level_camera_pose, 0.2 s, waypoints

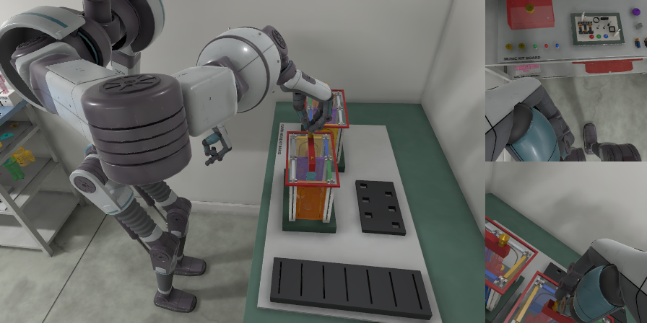R 147 527 752, 1 100 0, 99 -1 -10, 0, tips 21 52 153, 34 66 154, 8 63 154. L -204 859 1010, -63 66 -41, -71 -71 -4, 0, tips 30 -55 100, 26 -60 154, 8 -54 93. Base. Camera 1635, -5 65 76, 100 7 0
R537632438501600500599499490000t500500500i500500500m500500500 L449715502437566459429429496000t500500500i500500500m500500500 B500500500

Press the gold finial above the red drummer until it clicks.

R537628438501600500599499490000t501506499i499496499m501497499 Li500501500
